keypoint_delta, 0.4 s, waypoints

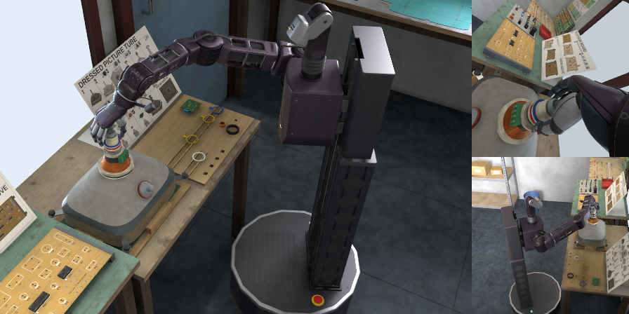R -318 1063 1157, -8 99 6, -82 -3 -57, 52, tips 13 7 104, 17 71 105, 3 71 106, -11 72 102, -24 74 92. Base. Camera 2067, 2 70 72, 100 -3 0

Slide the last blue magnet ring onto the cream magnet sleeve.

R518442531494499497508500494t500500500i500499500m500500500r500501500l500500500 B500500500
